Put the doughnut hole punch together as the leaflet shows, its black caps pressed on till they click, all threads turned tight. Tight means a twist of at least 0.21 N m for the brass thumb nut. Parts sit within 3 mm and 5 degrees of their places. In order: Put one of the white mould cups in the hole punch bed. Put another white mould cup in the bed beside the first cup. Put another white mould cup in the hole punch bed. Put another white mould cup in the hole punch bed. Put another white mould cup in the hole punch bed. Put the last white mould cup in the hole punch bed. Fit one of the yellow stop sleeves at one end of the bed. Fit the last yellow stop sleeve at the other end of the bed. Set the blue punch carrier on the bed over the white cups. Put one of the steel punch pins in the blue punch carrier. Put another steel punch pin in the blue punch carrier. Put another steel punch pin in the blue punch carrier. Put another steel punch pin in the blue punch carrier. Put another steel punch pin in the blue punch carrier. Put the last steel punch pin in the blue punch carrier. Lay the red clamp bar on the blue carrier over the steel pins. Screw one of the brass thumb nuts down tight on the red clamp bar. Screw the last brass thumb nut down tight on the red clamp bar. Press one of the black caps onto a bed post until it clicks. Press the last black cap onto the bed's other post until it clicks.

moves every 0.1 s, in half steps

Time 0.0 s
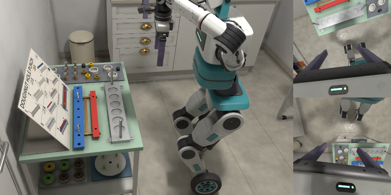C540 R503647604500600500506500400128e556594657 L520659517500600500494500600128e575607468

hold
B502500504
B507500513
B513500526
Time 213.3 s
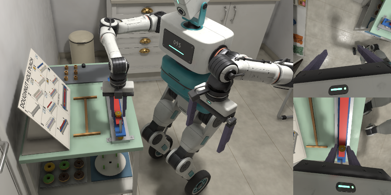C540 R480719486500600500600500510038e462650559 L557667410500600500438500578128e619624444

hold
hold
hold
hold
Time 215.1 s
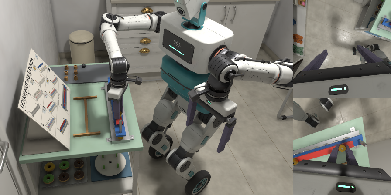C540 R480719486500600500465500406029e463644559 L557667410500600500438500578128e619624444

R501500497500608500500
R501500497500608500500
R501500497500610500500
R501500497498610501500
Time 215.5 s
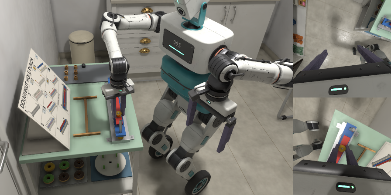C540 R480720486500600501407500463029e464642559 L557667410500600500438500578128e619624444

R501500497498608501500
R499500498498608501500e505484497
R498500496498608501500
R498500496498608501500
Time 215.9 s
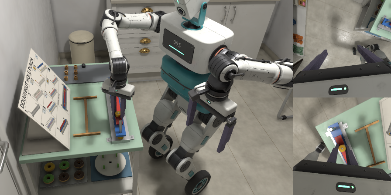C540 R480720486500600500410500544029e465639558 L557667410500600500438500578128e619624444

R498500496498608501500
R499500498498608501500e508480498
R499500498498608501500
R499500498500608500500
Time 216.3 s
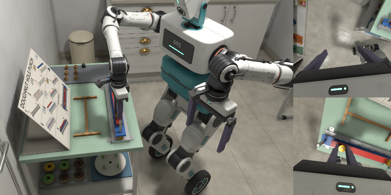C540 R480720486500600500472500596029e466636558 L557667410500600500438500578128e619624444

R499500498500608500500
R499500498500610500500
R499500498500610500500
R500500500500608500500e515476495
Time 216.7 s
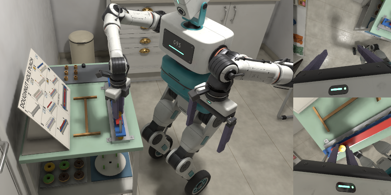C540 R480720486500600500553500585029e468632558 L557667410500600500438500578128e619624444

R500500500500600500510
R500500500500562500509
hold
R499500498501502502500
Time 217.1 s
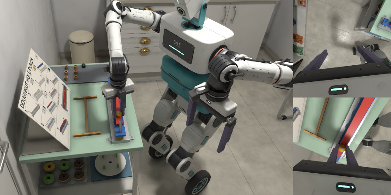C540 R480720486500600500586500550029e470629557 L557667410500600500438500578128e619624444

hold
R499500498500500500500
hold
hold
